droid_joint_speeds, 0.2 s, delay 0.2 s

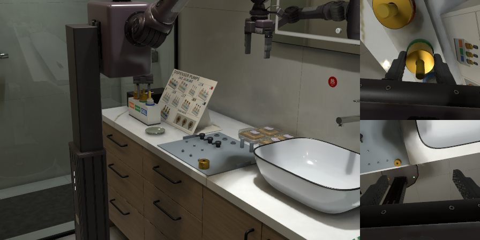R joints -22 139 31 102 -77 43 130, 459 -318 499, 0 0 -100, 0 -100 0, 110. L joints 61 80 -89 66 -63 6 -37, 372 613 139, 0 0 -100, 91 -41 0, 45. Torso joints 886. Base. Camera -519 -1685 746, 42 86 -29, 90 -44 0

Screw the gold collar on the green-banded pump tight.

[0.00, 0.00, 0.00, 0.00, 0.00, 0.00, 0.00, 0.00, 0.04, 0.02, -0.07, 0.03, 0.03, 0.03, -1.44, 0.65, 0.000, 0.000, 0.000, 0.00]
